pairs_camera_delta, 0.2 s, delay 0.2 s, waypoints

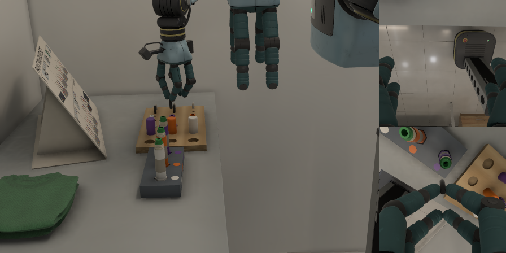R -33 -82 1244, 5 93 37, -58 -28 77, 5, tips 19 -10 131, 19 11 131, -19 8 130, -19 -8 130. L 87 -84 704, 4 93 36, 2 -37 93, 112, tips 19 66 131, 19 -66 131, -19 -66 131, -19 66 131. Base. Camera 560, -4 -93 -37

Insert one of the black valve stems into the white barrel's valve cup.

R: position x=-16 y=+36 z=-108 rotation rx=-0.4 ry=-0.1 rz=+0.3 grip=-5 thumb thumb_x=+0 thumb_y=+8 thumb_z=-3 index index_x=+0 index_y=-12 index_z=-5 middle middle_x=+0 middle_y=-9 middle_z=-4 ring ring_x=+0 ring_y=+9 ring_z=-4 | L: position x=+0 y=+1 z=+0 rotation rx=+0.1 ry=+0.0 rz=+0.0 | base forward=+0 left=+0 turn_left=+0.0
